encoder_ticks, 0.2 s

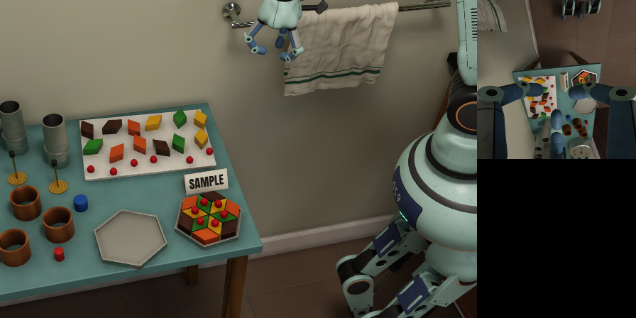R joints 30 6 102 4 66 -88, 372 -206 358, 0 0 -100, 54 84 0, 40, tips 0 -30 137, 24 14 131, -24 14 131. Torso joints 290. Base. Camera 790 964 1248, -21 -68 -70, -97 22 8
2386,2111,3214,2089,2798,1041,40,0,-30,137,24,14,131,-24,14,131,290,0,0,2048

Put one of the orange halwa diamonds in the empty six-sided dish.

2343,2113,3209,2084,2797,1189,46,0,-32,134,27,15,132,-27,15,132,290,0,0,2048
